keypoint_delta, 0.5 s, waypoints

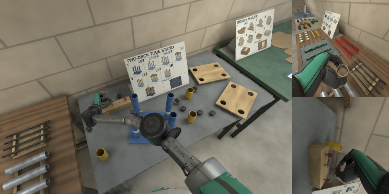R -246 663 496, 59 52 61, -72 -1 70, 2, tips 15 33 124, 16 56 125, 7 44 65, -9 41 57, -21 40 52. L -612 489 106, -1 83 55, 99 -9 15, 36, tips 15 -20 124, 24 -72 125, 6 -71 125, -10 -43 56, -22 -42 51. Base. Camera 770, -3 79 61, 100 4 0

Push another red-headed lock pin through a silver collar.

R522386533486550446498550444t501511497i502490497m500501498r499503498l500502498 L517471548523500483552498510t500485497i499507499m500508497r500500500l500500500 B500500500
